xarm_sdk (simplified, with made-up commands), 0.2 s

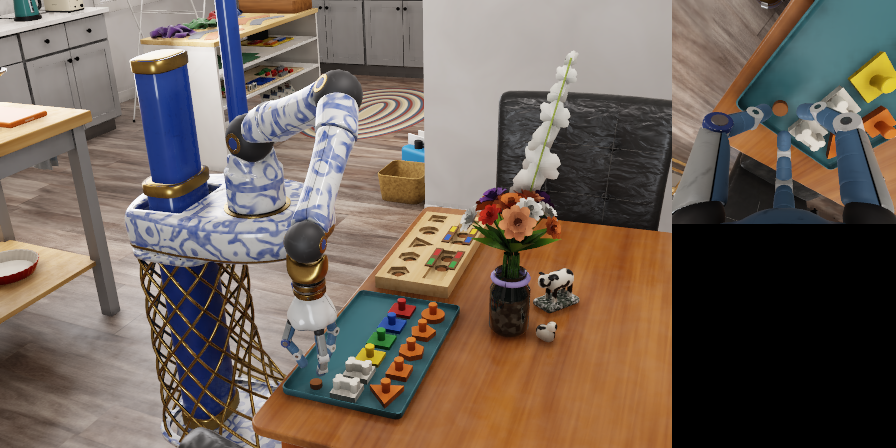R 381 -373 792, 0 2 -100, 97 23 0, 34, tips 0 -25 147, 22 13 147, -21 12 147. Base. Camera 943 -1432 1604, -39 83 -41, 91 40 -6
arm.set_servo_cartesian([381.3, -372.7, 791.8, 179.7, -0.8, 103.1])
arm.set_gripper_position(202)
arm.move_thumb(0.0, -24.7, 146.7)
arm.move_index(22.0, 12.6, 146.6)
arm.move_middle(-21.3, 12.3, 146.9)
base.move(0.0, 0.0, 0.0)

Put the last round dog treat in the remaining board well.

arm.set_servo_cartesian([381.2, -379.0, 782.1, 179.6, -0.3, 103.0])
arm.set_gripper_position(204)
arm.move_thumb(0.0, -24.2, 146.2)
arm.move_index(22.1, 12.5, 147.2)
arm.move_middle(-21.5, 12.6, 147.0)
base.move(0.0, -0.1, 0.0)
